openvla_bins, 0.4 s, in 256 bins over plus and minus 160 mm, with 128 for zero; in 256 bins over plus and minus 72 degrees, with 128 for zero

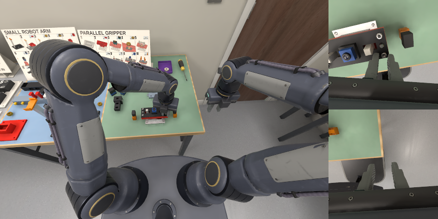R 222 -3 588, 0 52 85, 100 -6 4, 32. L 7 21 682, 0 53 85, 97 19 -12, 16. Base. Head -4 58. Camera 670, 0 -53 -85

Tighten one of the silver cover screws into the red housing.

128 128 128 128 128 128 73 132 127 129 129 82 53 38 128 128 128 128 128
